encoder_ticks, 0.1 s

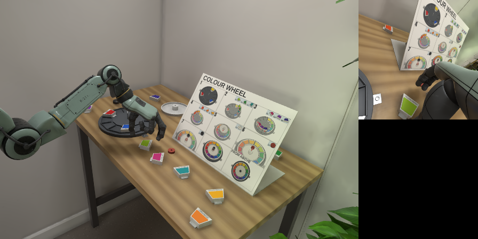R joints -8 25 91 -30 -92 48, 704 -10 62, 0 -1 -100, 67 -74 1, 84, tips 19 4 149, 31 108 150, 8 108 150, -13 49 79. Torso joints 672. Base. Camera 188 -756 615, 60 65 -47, 75 -66 5
1961,2338,3078,1704,996,2589,84,19,4,149,31,108,150,8,108,150,-13,49,79,672,0,0,2048

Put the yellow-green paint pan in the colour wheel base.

1963,2333,3077,1706,1003,2593,85,19,4,149,31,108,150,8,109,150,-13,49,79,672,0,0,2048
